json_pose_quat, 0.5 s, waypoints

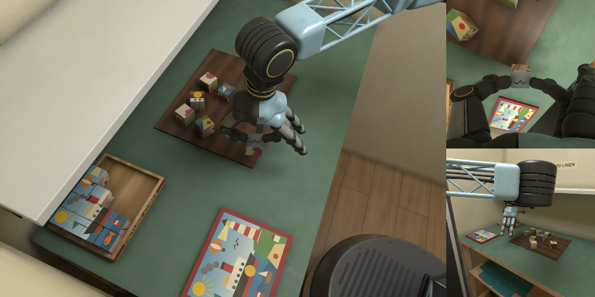R 654 55 103, -2 -2 -100, -85 -53 3, 32, tips 0 -29 158, 30 114 165, 0 26 160, -30 113 166. Camera 482 459 738, 29 -45 -84, -83 -56 1
{"arm": {"position": [0.654, 0.055, 0.103], "rotation": [0.015, 0.874, -0.485, -0.004], "gripper": 0.032, "thumb": [0.000, -0.029, 0.158], "index": [0.030, 0.114, 0.165], "middle": [0.000, 0.026, 0.160], "ring": [-0.030, 0.113, 0.166]}}

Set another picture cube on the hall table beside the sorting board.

{"arm": {"position": [0.583, 0.063, 0.046], "rotation": [0.016, 0.905, -0.425, -0.005], "gripper": 0.017, "thumb": [0.000, -0.027, 0.157], "index": [0.030, 0.110, 0.168], "middle": [0.000, 0.023, 0.159], "ring": [-0.030, 0.110, 0.168]}}
